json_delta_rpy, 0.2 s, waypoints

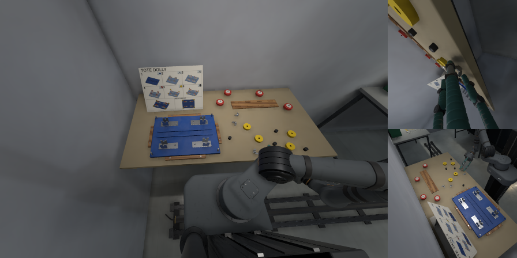R 302 -299 32, 85 34 -40, -37 -15 -92, 53. Base. Camera 11 165 734, 56 -4 -83, -6 -100 0

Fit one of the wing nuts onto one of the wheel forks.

{"arm": {"position": {"x": 1.0, "y": -0.1, "z": 0.0}, "rotation": {"roll": -1.3, "pitch": 3.6, "yaw": 0.0}}, "base": {"forward": 0.0, "left": -0.2, "turn_left": 0.0}}
